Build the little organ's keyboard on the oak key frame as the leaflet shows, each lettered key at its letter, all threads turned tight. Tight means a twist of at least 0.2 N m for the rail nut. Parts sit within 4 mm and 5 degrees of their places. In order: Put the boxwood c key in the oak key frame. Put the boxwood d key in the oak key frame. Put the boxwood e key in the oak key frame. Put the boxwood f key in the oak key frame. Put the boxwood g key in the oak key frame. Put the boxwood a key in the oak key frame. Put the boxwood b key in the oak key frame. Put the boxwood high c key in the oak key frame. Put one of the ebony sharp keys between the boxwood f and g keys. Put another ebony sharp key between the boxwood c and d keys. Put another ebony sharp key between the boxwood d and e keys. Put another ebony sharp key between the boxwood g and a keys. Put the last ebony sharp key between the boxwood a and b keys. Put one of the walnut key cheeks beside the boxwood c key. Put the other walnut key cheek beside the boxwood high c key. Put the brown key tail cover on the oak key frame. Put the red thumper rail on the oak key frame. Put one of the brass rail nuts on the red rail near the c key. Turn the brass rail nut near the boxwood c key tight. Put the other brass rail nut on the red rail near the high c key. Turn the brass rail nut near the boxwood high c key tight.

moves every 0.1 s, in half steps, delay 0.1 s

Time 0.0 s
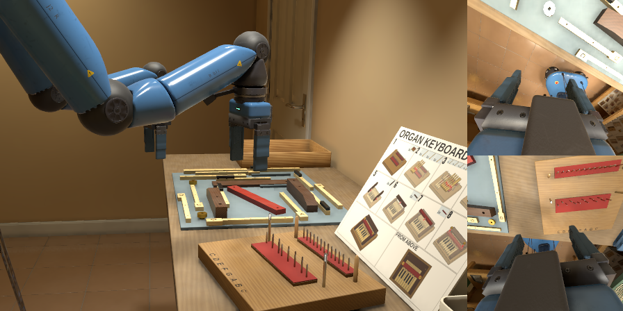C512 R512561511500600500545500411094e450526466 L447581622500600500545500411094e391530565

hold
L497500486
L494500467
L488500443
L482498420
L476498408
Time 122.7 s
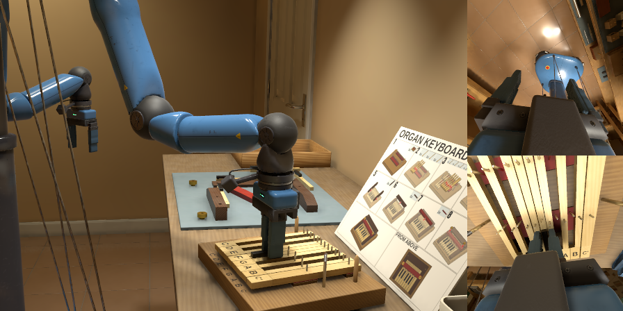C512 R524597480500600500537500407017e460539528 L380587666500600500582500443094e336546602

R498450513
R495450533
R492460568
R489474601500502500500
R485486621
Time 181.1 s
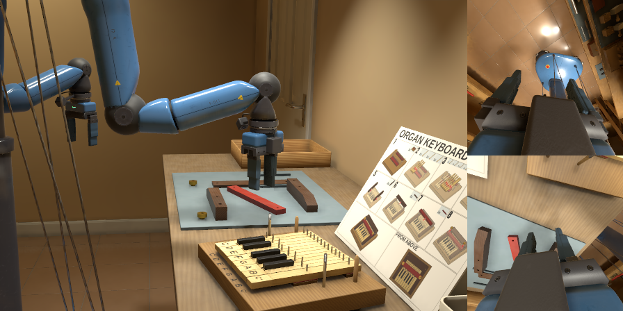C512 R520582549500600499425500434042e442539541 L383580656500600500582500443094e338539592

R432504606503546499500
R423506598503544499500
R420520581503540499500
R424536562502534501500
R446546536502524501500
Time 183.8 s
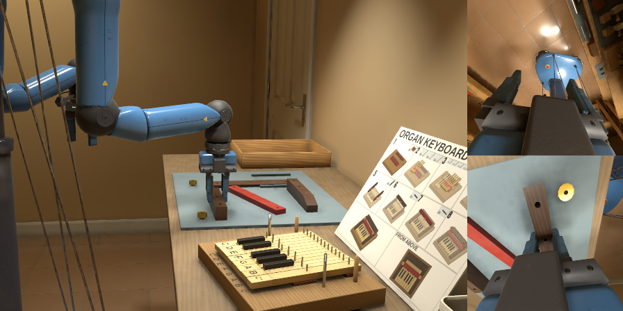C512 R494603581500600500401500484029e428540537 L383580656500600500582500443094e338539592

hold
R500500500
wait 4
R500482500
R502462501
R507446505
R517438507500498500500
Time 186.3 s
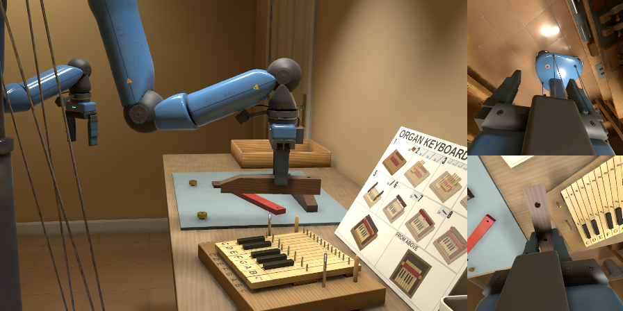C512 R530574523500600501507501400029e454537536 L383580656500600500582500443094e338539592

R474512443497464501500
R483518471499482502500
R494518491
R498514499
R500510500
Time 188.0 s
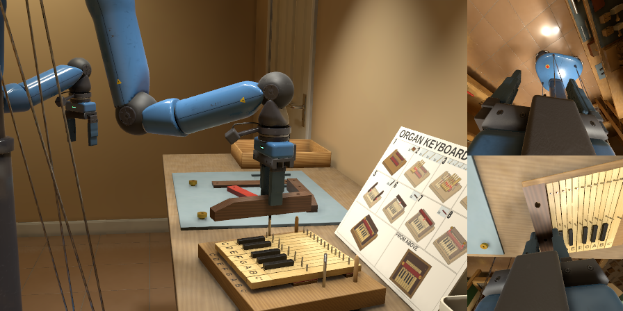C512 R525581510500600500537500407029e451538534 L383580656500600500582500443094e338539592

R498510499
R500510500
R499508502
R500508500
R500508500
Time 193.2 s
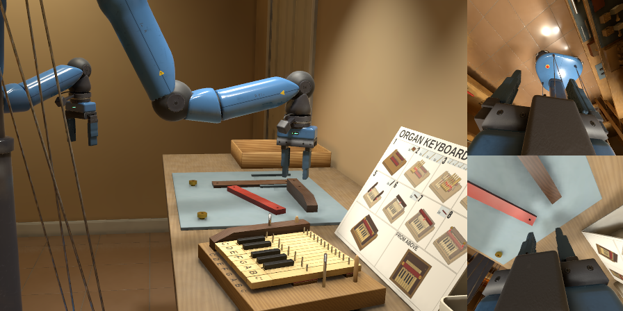C512 R546583575500600500596500472042e470531552 L383580656500600500582500443094e338539592

R536518607503454499500
R530532591503462499500
R519544557501474498500
R509548526501486498500
R504536508501494498500
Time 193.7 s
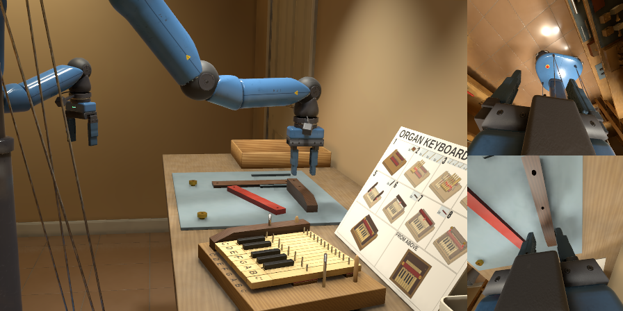C512 R554589601500600500599500512042e483520566 L383580656500600500582500443094e338539592

R500520500
R499508497
hold
hold
hold
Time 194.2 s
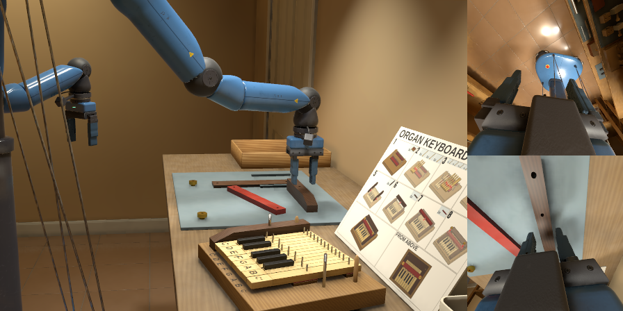C512 R554595602500600500599500515042e485519567 L383580656500600500582500443094e338539592

R503510499
R504520498
R503528499
R500532500
R500524500
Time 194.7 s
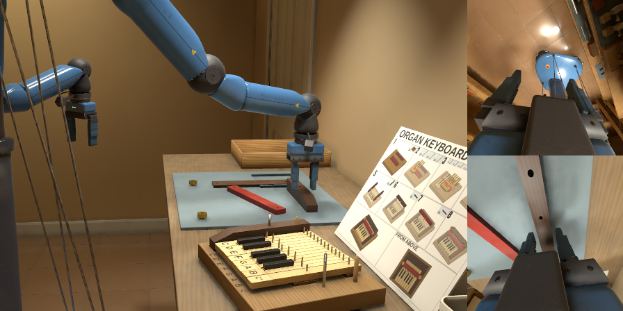C512 R555600602500600500599500514042e486518567 L383580656500600500582500443094e338539592

R500514500
hold
R500500500
R500500500500500500460
R500500500500500500460
R500498500500500500460
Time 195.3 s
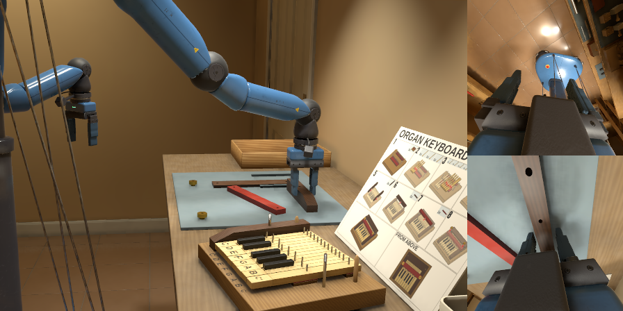C512 R555603602500600500599500514042e488516568 L383580656500600500582500443094e338539592

R498500499500500500463
hold
hold
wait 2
R500480500
R499454497
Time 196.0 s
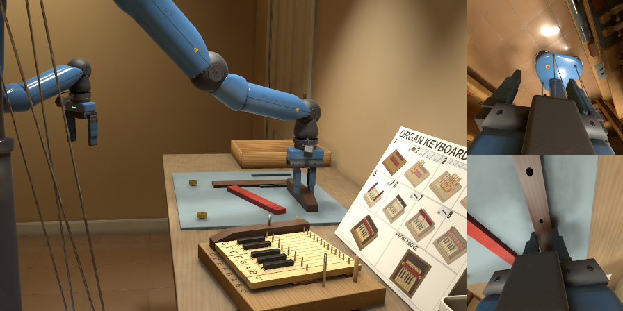C512 R555603602501600500599499514029e488516568 L383580656500600500582500443094e338539592

R498422492500502500500
R498402479500508500500
R494402449500516500500
R489416417501522503500
R484444392501526503500
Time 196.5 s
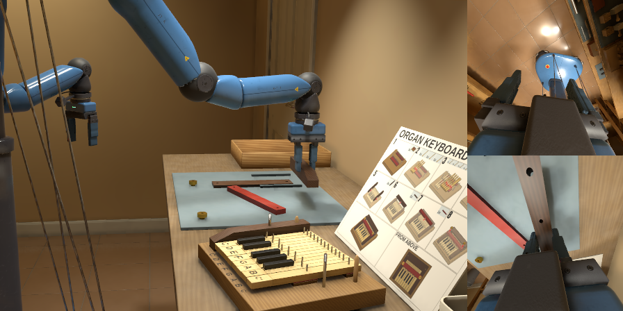C512 R554580594501600500600499506029e480525560 L383580656500600500582500443094e338539592

R485470378499530502500
R484488372499532502500
R485496371500534500500
R483500369500536500500
R482500371499536502500
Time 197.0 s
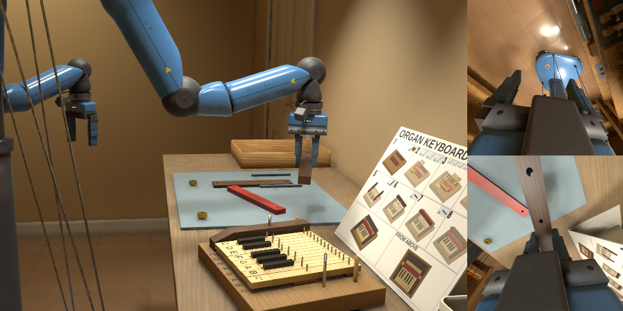C512 R550574564500600501598500480029e473530548 L383580656500600500582500443094e338539592

R482500371497536501500
R483500369498538499500
R483500369500538500500
R485498371499538502500
R485500371499538502500
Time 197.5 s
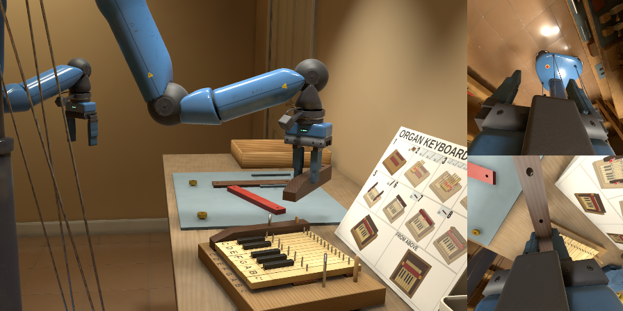C512 R545574528500600501585500447029e468533536 L383580656500600500582500443094e338539592

R483500369500538500500
R483498369498536499500
R483498369498534499500
R485498371498532499500
R484498372499532502500
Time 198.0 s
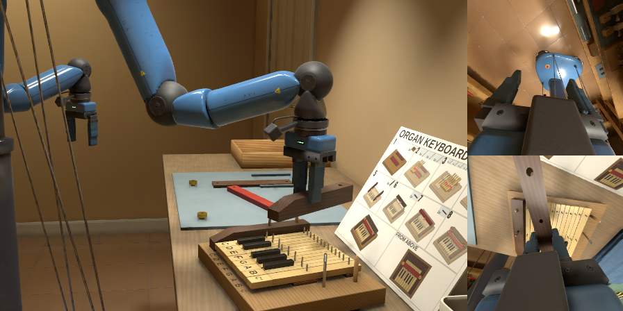C512 R541574492500600501561500421029e469531524 L383580656500600500582500443094e338539592

R484500375499528502500
R486500379498524499500
R488504402498518499500
R491508428498512499500
R496514461498508499500
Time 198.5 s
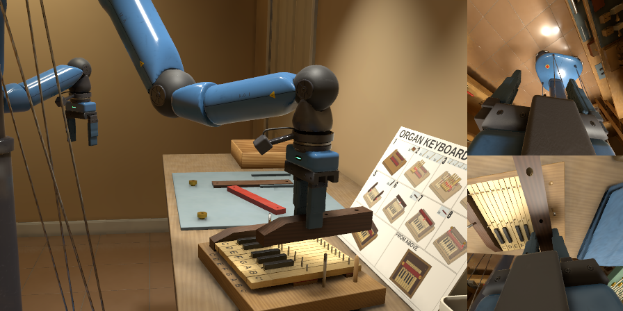C512 R537575459500600501540501408029e474523508 L383580656500600500582500443094e338539592

R497516486
R498514499
R500508500
R500504500
hold
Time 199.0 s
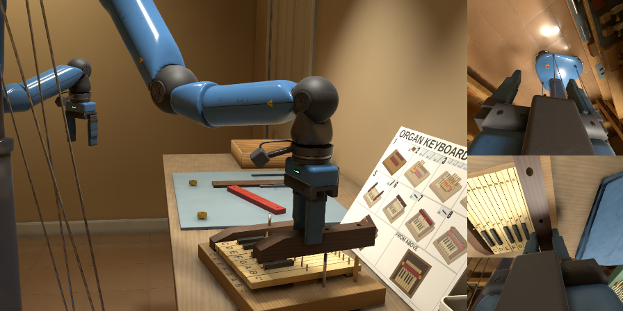C512 R536579454500600500537500407029e475522505 L383580656500600500582500443094e338539592

hold
hold
hold
hold
R502502501
R502504501
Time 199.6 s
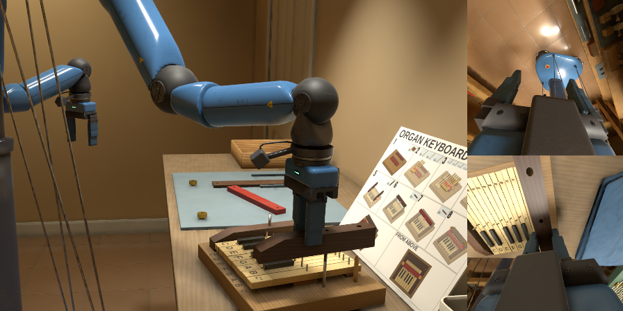C512 R536579454500600500537500407029e475522505 L383580656500600500582500443094e338539592

R500502500
R498504499
R497508501
R499508502
R500508500
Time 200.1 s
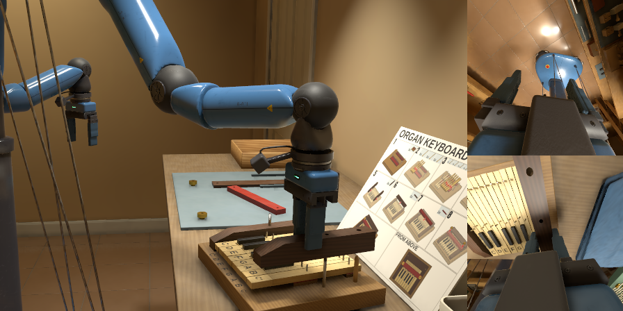C512 R536581454500600500537500407029e475522505 L383580656500600500582500443094e338539592

R500508500
R500508500
R500510500
R500510500
R500508500
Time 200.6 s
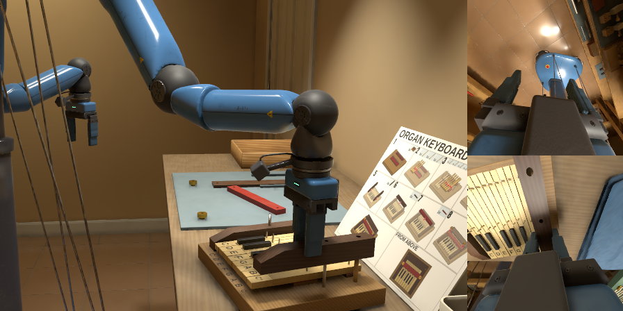C512 R536584454500600500537500407029e475522505 L383580656500600500582500443094e338539592

R500508500
R500508500
R500508500
R500508500
R500508500
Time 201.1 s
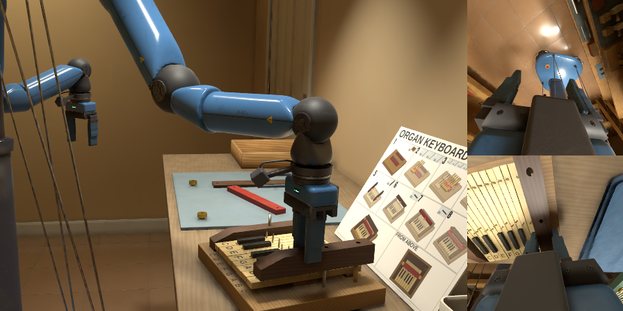C512 R536587454500600500537500407029e475522505 L383580656500600500582500443094e338539592

R499508502
R500508500
R500510500
R500508500
R500508500
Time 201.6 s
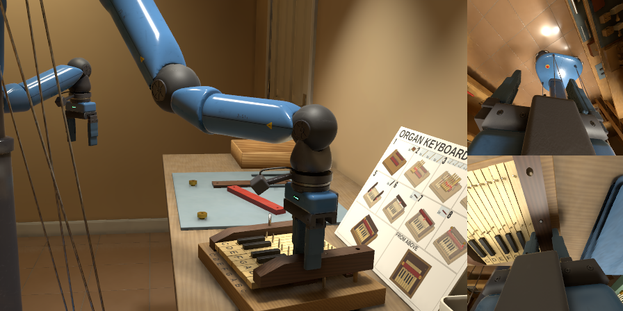C512 R536590454500600500537500407029e475521505 L383580656500600500582500443094e338539592

R500508500
R500508500
R500508500
R500508500
R500510500
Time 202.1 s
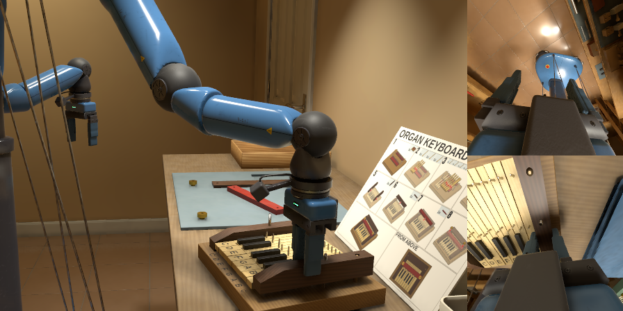C512 R536593454500600500537500407029e476521504 L383580656500600500582500443094e338539592

R499510502
R499508502
R500510500
R500510500
R500506500
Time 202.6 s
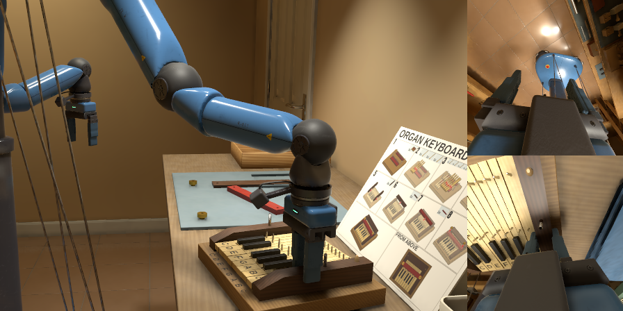C512 R536596454500600500537500407029e476520504 L383580656500600500582500443094e338539592

hold
hold
R500502500500500500510
R500500500500500500506
hold
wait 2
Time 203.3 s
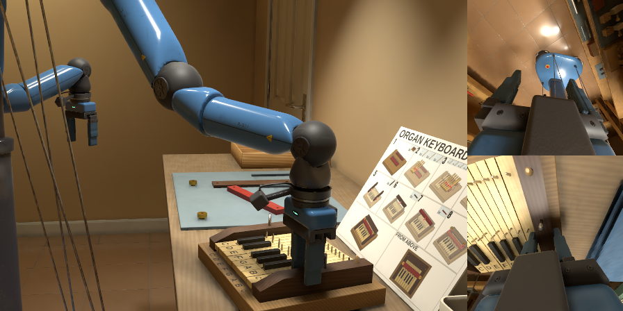C512 R536597454500600500537500407039e476520504 L383580656500600500582500443094e338539592

R497500501
hold
hold
hold
R500480500
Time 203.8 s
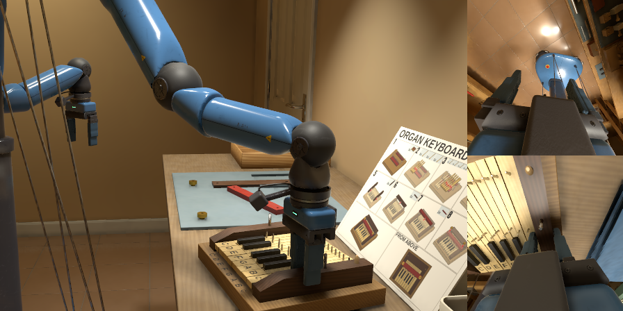C512 R536597454500600500537500407035e476520504 L383580656500600500582500443094e338539592

R502462501500500500527
R500452510
R496452527
R491462559
R489472590
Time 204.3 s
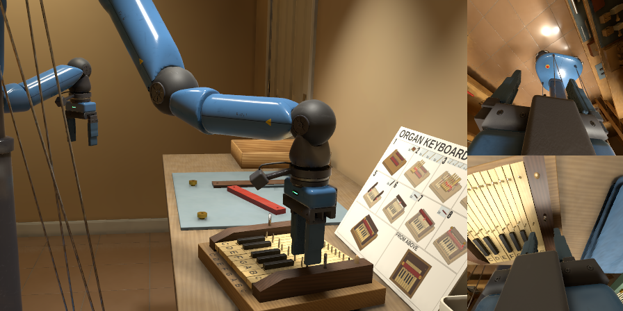C512 R536587457500600500537499407036e474523507 L383580656500600500582500443094e338539592

R486484612502502501500
R487494622502504501500
R485500624502504501500
R484500622502504501500
R484500622500504500500
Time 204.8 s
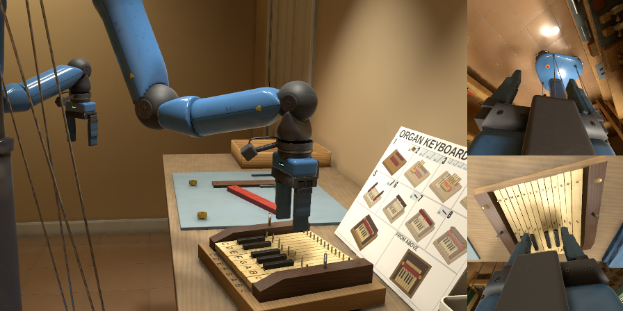C512 R532583486500600500535500406062e462534524 L383580656500600500582500443094e338539592

R484502625500504500500
R484502625503504499500
R485502624503504499500
R485502624502504501500
R485500624502504501500
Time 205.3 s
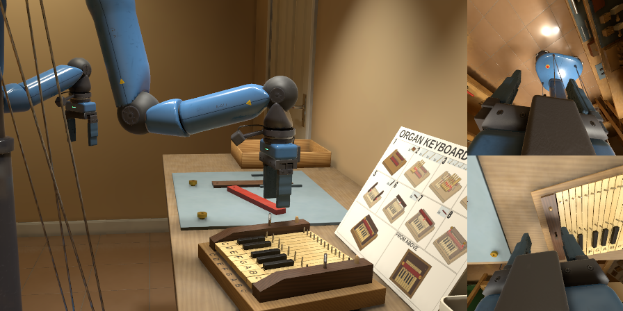C512 R528583520500600499531499405062e450538537 L383580656500600500582500443094e338539592

R485500624503504499500
R484502625503504499500
R484500625502504501500
R485500624502506501500
R485502624
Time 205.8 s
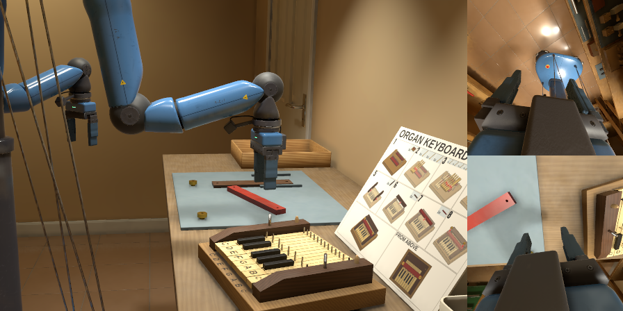C512 R523583554500600499527499404062e446539542 L383580656500600500582500443094e338539592

R486502626501504498500
R486500626501504498500
R485500624502504501500
R485500624502504501500
R484500625503506499500
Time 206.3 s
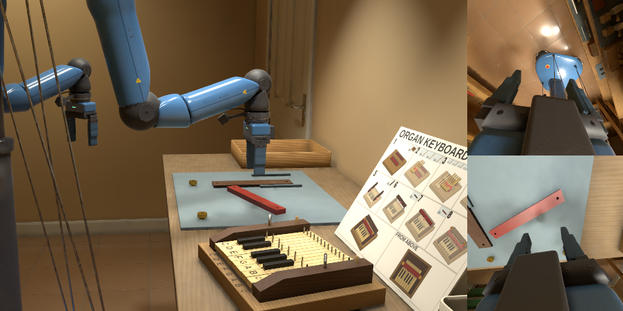C512 R519583588500600499523499403062e450538550 L383580656500600500582500443094e338539592

R484500625
R485500624502504501500
R487500625
R485504624502502501500
R486520612503504499500
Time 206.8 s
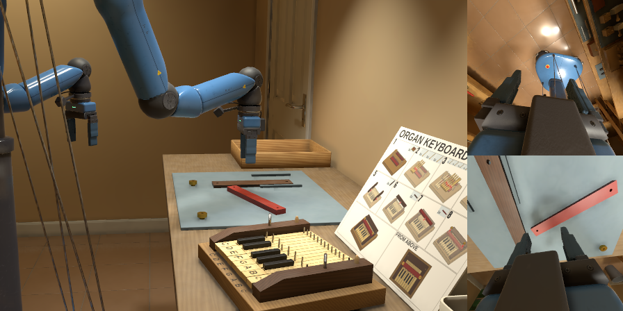C512 R515583622500600499519499402062e459532566 L383580656500600500582500443094e338539592

R488534596
R492544560
R495546528
R499536509
R501520503
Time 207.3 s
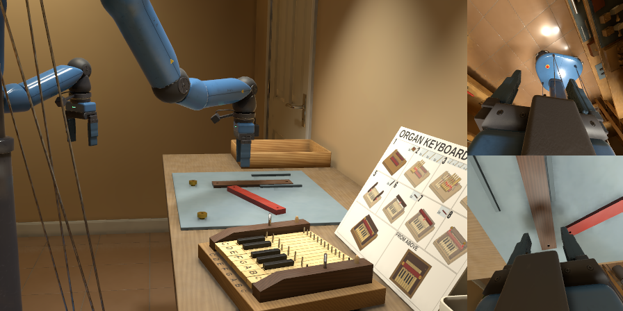C512 R512593643500600500517500401062e464525580 L383580657500600500582500443094e338539592

R500508500
hold
hold
hold
R498514499
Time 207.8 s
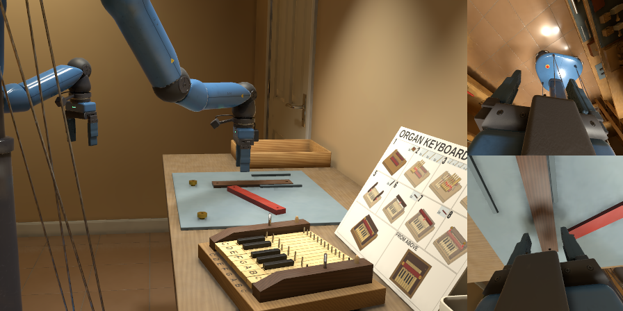C512 R512595643500600500517500401062e464525580 L383580656500600500582500443094e338539592

R498530499
R500544500
R500552500
R498542499
R500524500
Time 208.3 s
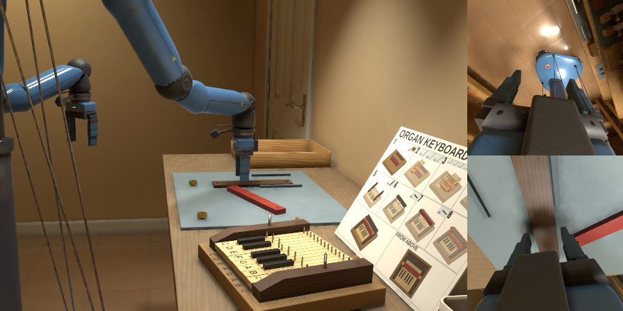C512 R512605643500600500517500401062e465523582 L383580656500600500582500443094e338539592

R500510500
hold
hold
R500498500500500500460
R500500500500500500460
R500500500500500500460
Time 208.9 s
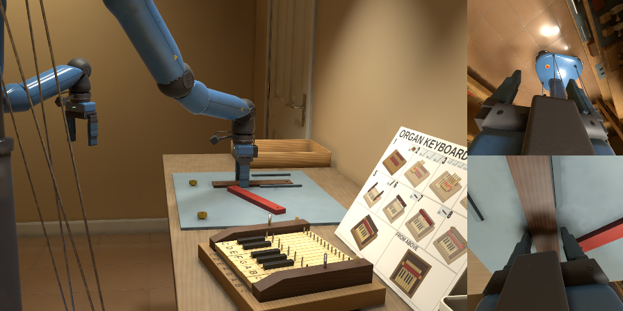C512 R512608643500600500517500401062e466522583 L383580656500600500582500443094e338539592

R500500500500500500460
R500500500500500500460
R498498499500500500490
R498498499500500500490
R500500500500500500490
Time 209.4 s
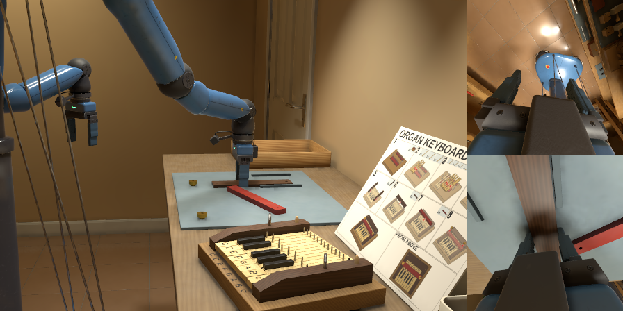C512 R512608643500600500517500401049e466522583 L383580656500600500582500443094e338539592

hold
hold
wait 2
R500478500
R501454498500502500500
R502428489500504500500
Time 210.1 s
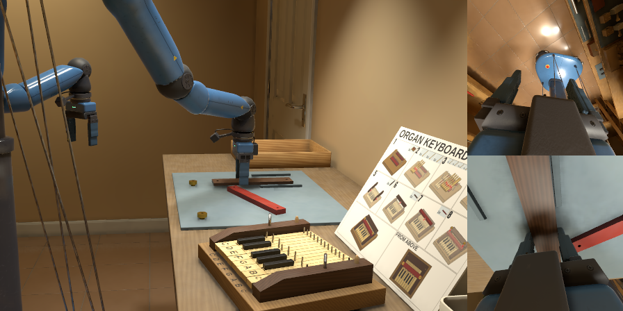C512 R512605643500600500517500401049e465523583 L383580656500600500582500443094e338539592

R504408476500506500500
R512412443500514500500
R521430410497522501500
R525456389499526502500
R529478379499530502500
